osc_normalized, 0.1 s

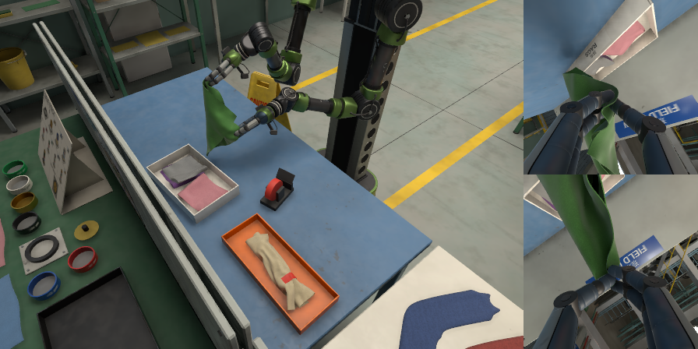R 676 -64 347, 94 14 -31, 3 87 49, 0, tips 0 -2 142, 12 5 145, -12 5 145. L 650 49 172, 89 -25 -39, 44 71 55, 0, tips 0 5 146, 12 -3 147, -12 -4 147. Base. Camera 1140 888 944, -40 -57 -72, -80 60 -3

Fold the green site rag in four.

[-0.008, -0.012, -0.015, 0.073, 0.000, 0.014, 1.00, 0.000, 0.000, 0.000, 0.000, 0.000, 0.000, 0.000, 0.000, 0.000, -0.001, 0.020, 0.023, 0.049, 0.002, -0.013, 1.00, 0.000, 0.000, 0.000, 0.000, 0.000, 0.000, 0.000, 0.000, 0.000, 0.000, 0.000, 0.000]
